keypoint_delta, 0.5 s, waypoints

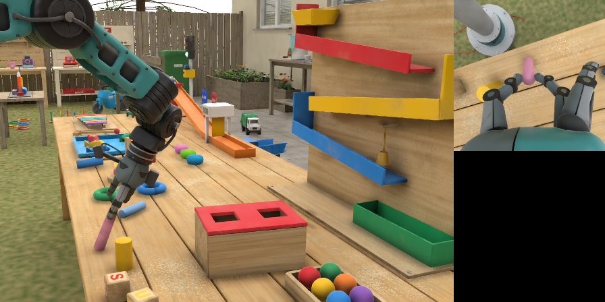R -243 356 973, -46 89 -6, -12 1 99, 16, tips 0 -18 121, 19 81 113, 0 14 123, -19 81 113. Camera 446, 0 23 97, 100 0 0

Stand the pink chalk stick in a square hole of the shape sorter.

R514447498505504519519508489t500503499i500500500m500496498r500500500
